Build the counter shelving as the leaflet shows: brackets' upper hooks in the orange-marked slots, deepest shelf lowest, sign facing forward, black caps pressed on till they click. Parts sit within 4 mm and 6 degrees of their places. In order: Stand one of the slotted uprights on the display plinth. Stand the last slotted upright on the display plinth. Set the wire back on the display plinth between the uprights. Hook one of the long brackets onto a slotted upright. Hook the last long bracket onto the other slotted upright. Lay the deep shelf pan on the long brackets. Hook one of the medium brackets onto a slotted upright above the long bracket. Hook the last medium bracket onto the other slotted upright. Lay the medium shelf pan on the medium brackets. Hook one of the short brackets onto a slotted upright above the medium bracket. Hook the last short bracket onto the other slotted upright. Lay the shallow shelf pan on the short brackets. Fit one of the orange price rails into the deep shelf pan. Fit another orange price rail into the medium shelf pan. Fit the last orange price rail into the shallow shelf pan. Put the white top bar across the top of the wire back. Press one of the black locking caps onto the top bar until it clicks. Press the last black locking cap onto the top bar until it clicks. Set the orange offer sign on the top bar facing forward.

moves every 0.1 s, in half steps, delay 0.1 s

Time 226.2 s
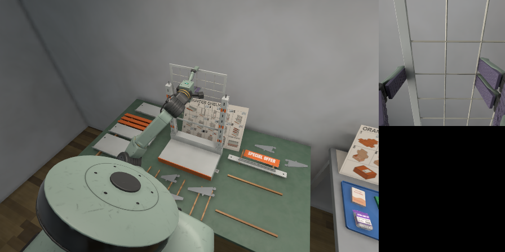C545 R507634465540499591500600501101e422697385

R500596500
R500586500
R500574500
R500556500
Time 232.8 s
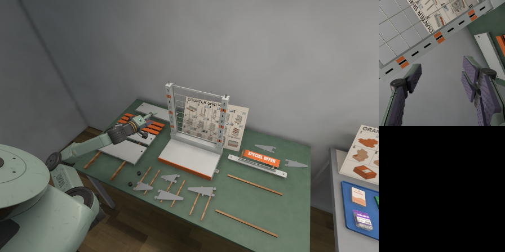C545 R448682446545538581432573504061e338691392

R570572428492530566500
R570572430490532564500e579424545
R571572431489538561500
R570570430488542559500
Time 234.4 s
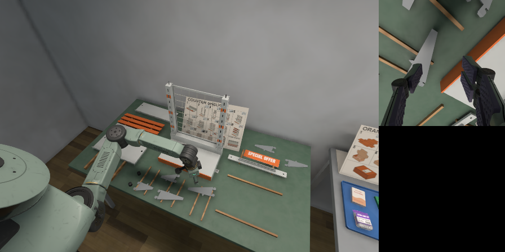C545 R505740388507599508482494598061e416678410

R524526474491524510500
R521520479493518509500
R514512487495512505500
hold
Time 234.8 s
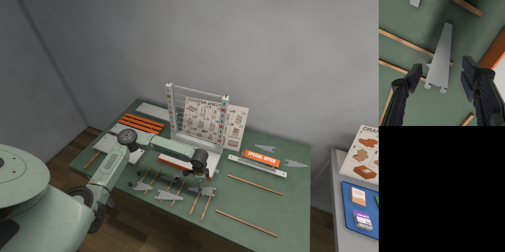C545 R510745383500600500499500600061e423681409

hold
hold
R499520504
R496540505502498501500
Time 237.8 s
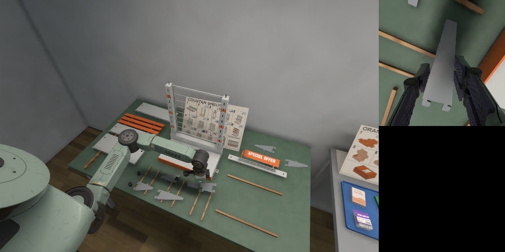C545 R509745383501600501499499600038e422681409

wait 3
R502500501
hold
hold
R501500498
hold
hold
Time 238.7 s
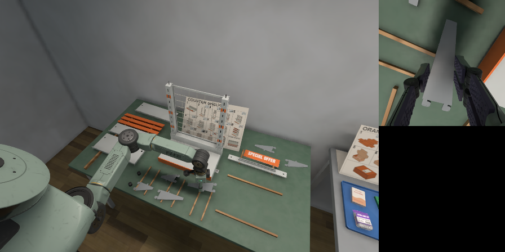C545 R509745383501600501499499600038e423681409

R505494495491496502500
R513486489481492501500
R521478483470486502500
R524472482462480504500
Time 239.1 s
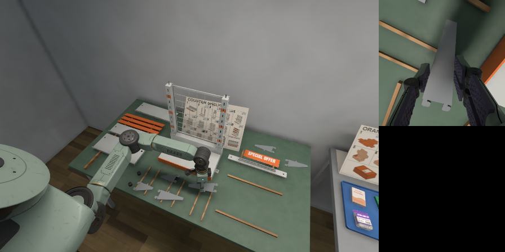C545 R512743381500599488493511599038e424683409

R526460482454474508500
R523450486447468512500
R512442495447462518500
R497436510449458527500
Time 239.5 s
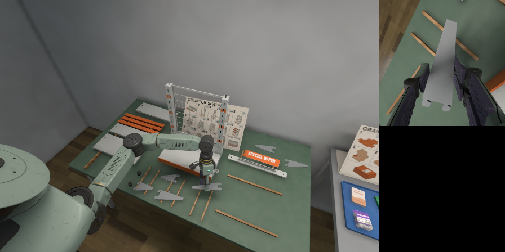C545 R516733379498589454469543585038e428689408

R478428525457458536500
R461426541463458542500
R450428561467454543500
R446434574470452539500
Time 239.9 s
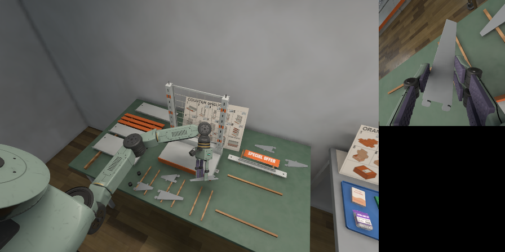C545 R509718387495571430433550555038e426688408

R466456578470448517500
R493480571473444492500
R516502561479442471500
R528514554485444458500
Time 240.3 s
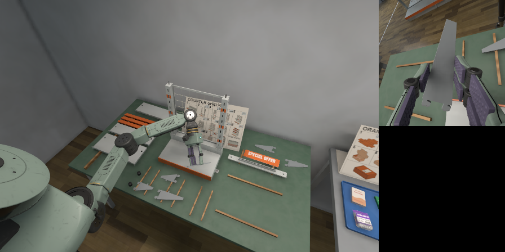C545 R507712402525555421420558515038e411693412

R538522544489448451500
R542528541492450448500e418598489
R546530536494452446500e430608476
R547532534497452445500e445616466
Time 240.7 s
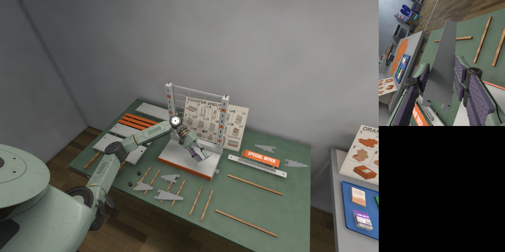C545 R515718411568533435445582485038e394713410

R544528529498458449500
R540528526500462454500
R537522529500470463500
R534516533502478471500
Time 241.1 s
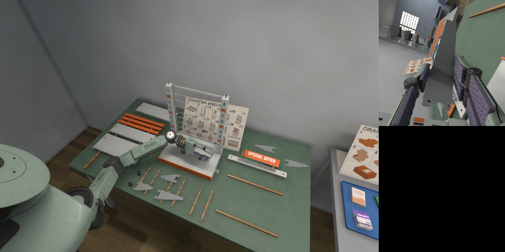C545 R523723417589506455480594473038e390734402

R527510537502488484500
R520504533
R511498520
R505500505500500500500
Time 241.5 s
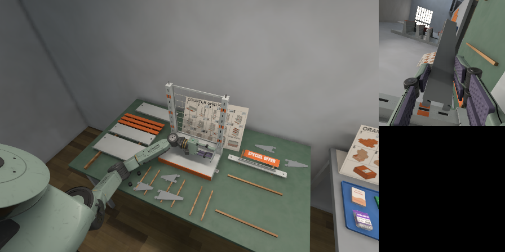C545 R528724424592500460488595473038e396737400

hold
R500500500
hold
R499498502
R499496504498502501500
R502496507
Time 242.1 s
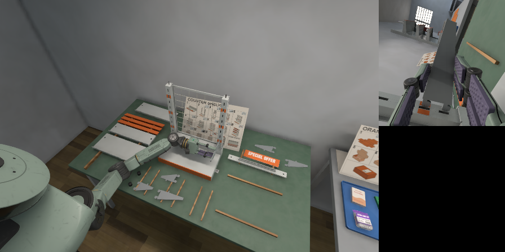C545 R528724424592500460488595472038e396736401

R505498512
R506500514
R504500514
R504500507
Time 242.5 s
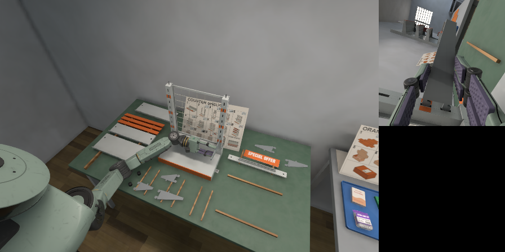C545 R528724426591500459487595472038e398735401

hold
hold
hold
R504500509
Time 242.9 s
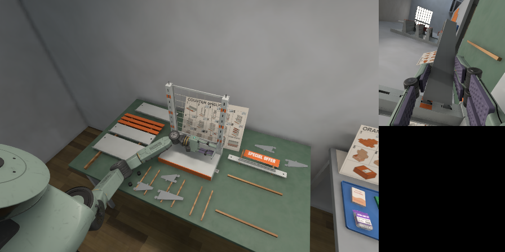C545 R529724427591501459487595472038e398735402

R508500517
R506502514
R503504505
R501510502500498500500
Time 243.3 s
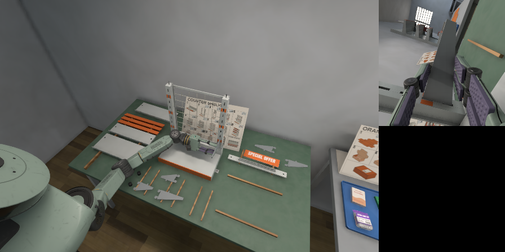C545 R530724429591500459487595472038e401734402

R501514502
R500514500
R500512500500500500500
R500508500
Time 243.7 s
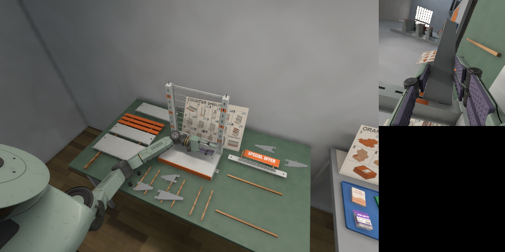C545 R530727429591500459487595472038e401735401

hold
R500502500
R500502500500500500500
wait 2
R501500498
R499500498499500502511
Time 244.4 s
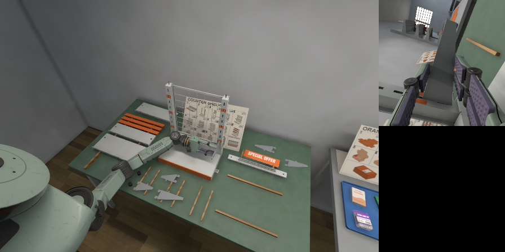C545 R530727429591500459488595472038e401735401

hold
hold
R501500498
R496500499
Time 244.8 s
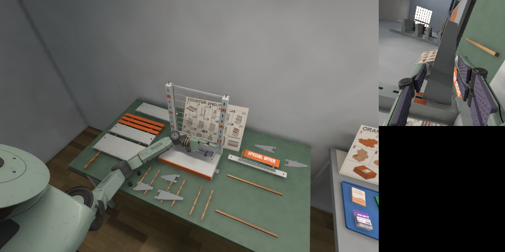C545 R530727429591501459487595472049e400735401

R478500504
R459500513
R453500518
R462500516
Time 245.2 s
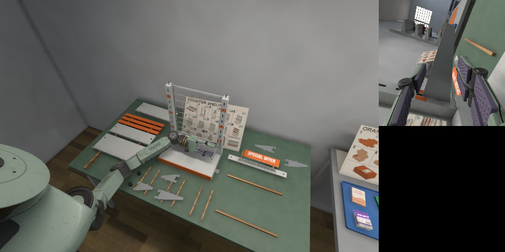C545 R524727430591501460487595472049e396736401

R479498509
R493498502
hold
hold
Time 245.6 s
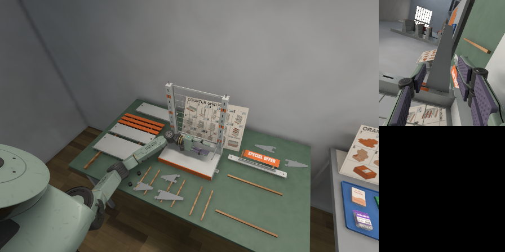C545 R520727432591501459487595472049e394737401

R485498496503506503509
R468496489507512510500
R447492483514520518500e466454524
R428492476520526524500
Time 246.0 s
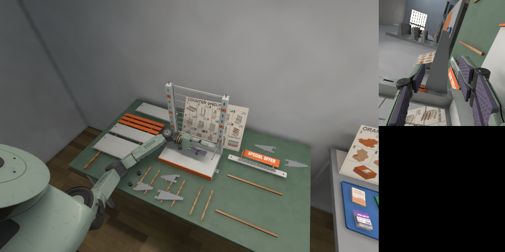C545 R514726430588509453478595479058e390732403

R406490471524526532500
R389492465529524537500
R382496461530516540500
R382502461532502540500
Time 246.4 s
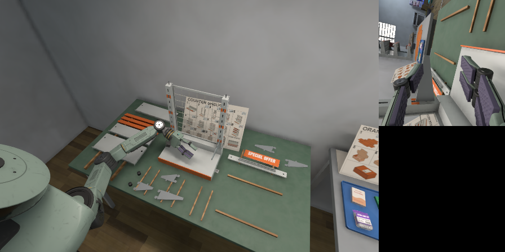C545 R492725423574539445454589502058e374719406

R390510463531482538500
R398516463530464533500e364434453
R413524463529452531500e371428443
R425530462527446530500e388416441
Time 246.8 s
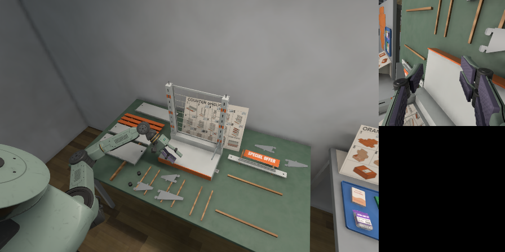C545 R471728415570567474432573506058e347706397

R451542461517448534500e439406466
R473556457507452541500
R507568452490464551500
R534574453475472553500
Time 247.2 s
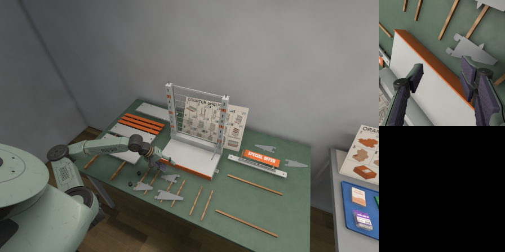C545 R465739406551586499415550484058e344686397

R545562452469466550500
R537542448472456542500
R524522444478446533500
R513510447486440527500
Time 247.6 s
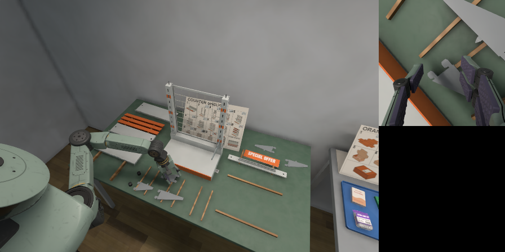C545 R473749396524597492415517451058e369677408

R504502449492436523500
R500496450495432519500
R495492453497432518500
R492490454497434518500
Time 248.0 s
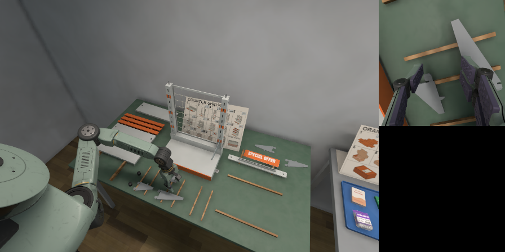C545 R473749385512599496445504416058e380668409

R493490459498440514500
R492490462501448513500
R494490471501458511500e525488499
R494492477500468508500e515512504
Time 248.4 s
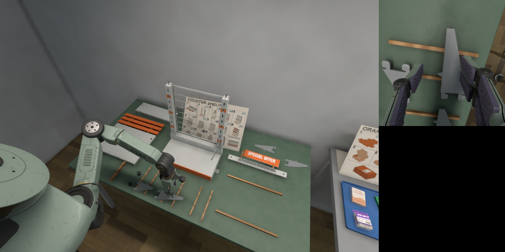C545 R471746378504600500480500402058e387662409

R494494484500474506500e511514505
R497496487501480504500e512498501
R498498491501488504500
R499500498499496502500
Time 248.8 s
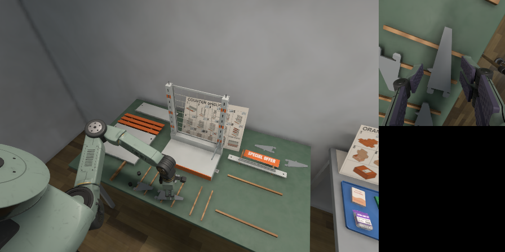C545 R470745375500600500495500400058e389663409

R500500500
hold
R500502500
R500520500
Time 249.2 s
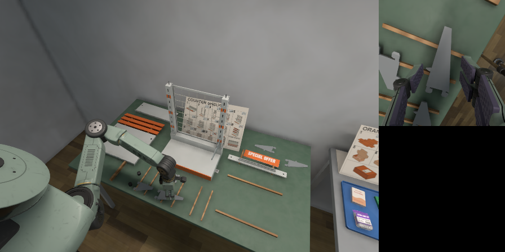C545 R470746375500600500495500400058e389663409

R500538500
R502544499
R502542499
R500534500
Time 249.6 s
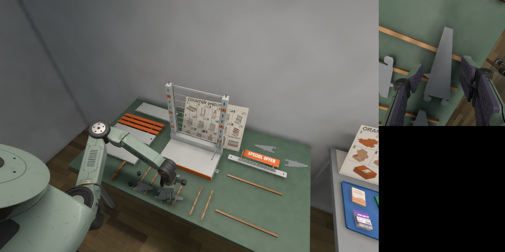C545 R471754375500600500495500400058e392667410

R500528500
R500514500
hold
hold
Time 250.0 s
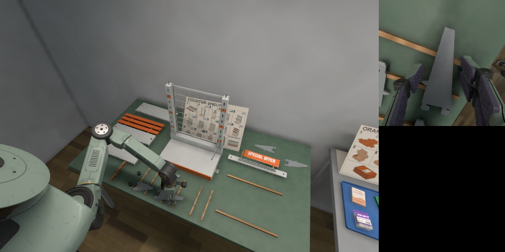C545 R471758374500600500495500400058e392669411

R500500500500500500465
hold
hold
hold
hold
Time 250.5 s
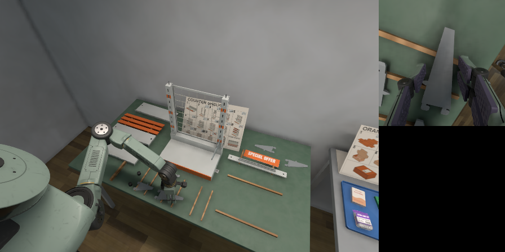C545 R471758374500600500495500400042e392669411

hold
hold
hold
hold
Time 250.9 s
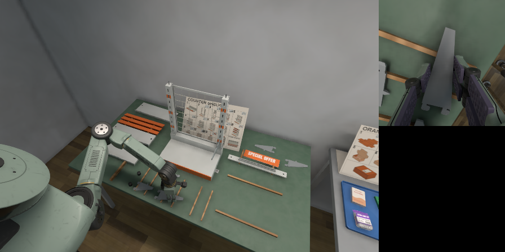C545 R471758374500600500495500400035e392669411

hold
R499494502
R499480502
R500464500
R501452498
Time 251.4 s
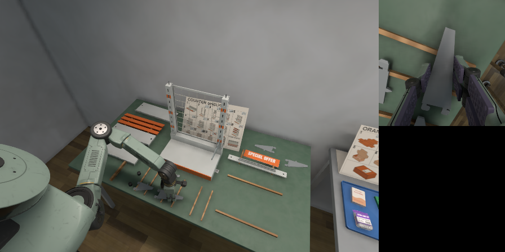C545 R471754375500600500495500400035e391667410

R501452498
R500460500
R499474502
R500490500
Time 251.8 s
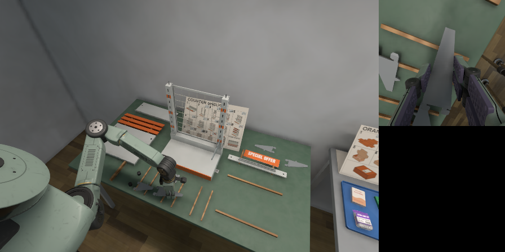C545 R471745375500600500495500400035e390662409

hold
hold
R498496506502510494500
R498492514502520486500
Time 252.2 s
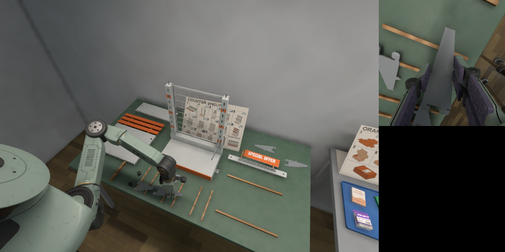C545 R471745375501600500493500400035e389662409

R497490518502528480500
R498488522500536477500
R496486528502546469500
R495482534504552464500
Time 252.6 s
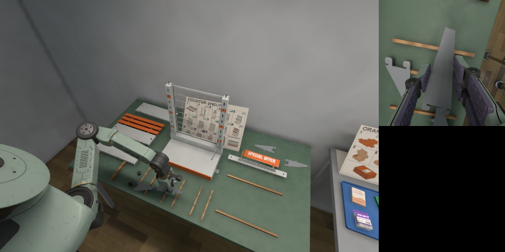C545 R470743380519598499468505405035e374668408

R492480537505556460500
R492478537506558458500
R492480537506558458500
R491480539506558456500
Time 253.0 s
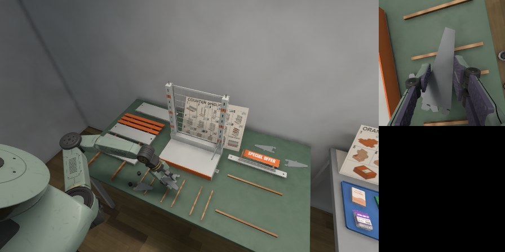C545 R468738387545589489436523426035e351684401

R487480540507556454500
R482480543510552451500
R473480551511544445500
R468480562511536439500
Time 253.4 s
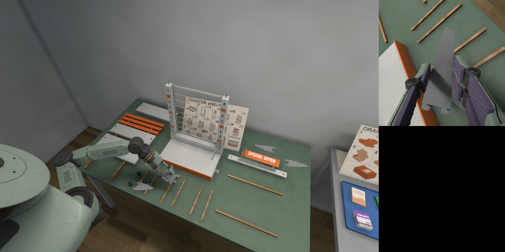C545 R464734397567569473427552454035e338709390

R463478587510526436500
R466476607507518438500
R469478618506514443500
R472480621507510446500
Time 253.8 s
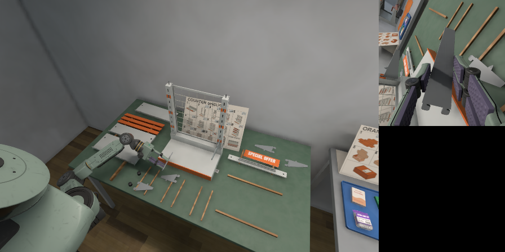C545 R457729418586536464452582467035e341733381

R474478623506508450500
R476478622505506454500
R485480612503506461500
R498486597502504471500
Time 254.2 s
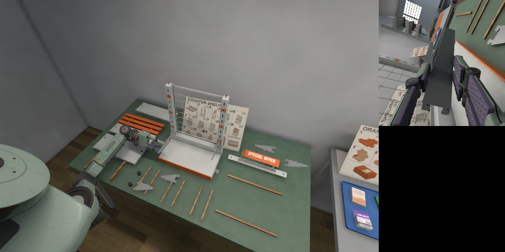C545 R451725443591506460481594472035e355738388

R511490572502502484500
R518494547
R514496523
hold
